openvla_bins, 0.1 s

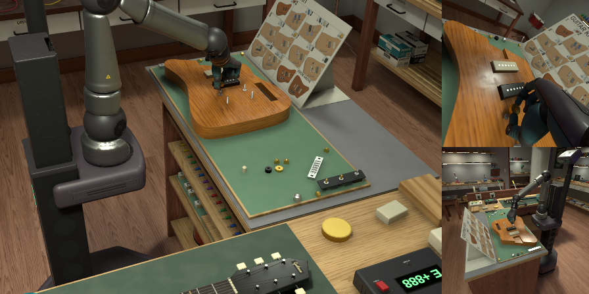R 2 -190 1801, -2 81 59, 37 -54 76, 7, tips 18 31 106, 18 62 108, 6 44 66, -10 42 59, -22 40 53. Base. Camera 1831, 2 -81 -58

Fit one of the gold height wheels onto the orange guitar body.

128 128 128 128 128 128 9 128 128 128 128 128 128 128 128 128 128 128 128 128 128 128 128 128 128
